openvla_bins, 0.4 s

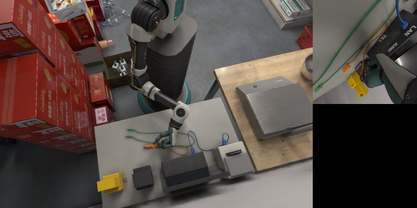R 0 213 907, -89 45 10, 46 87 20, 0, tips 15 35 124, 17 56 126, 6 45 63, -10 42 56, -22 42 51. Base. Camera 1844, -3 -37 -93

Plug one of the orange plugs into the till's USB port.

134 120 127 154 80 108 0 128 128 128 128 128 128 128 128 128 128 128 128 128 128 128 128 128 128
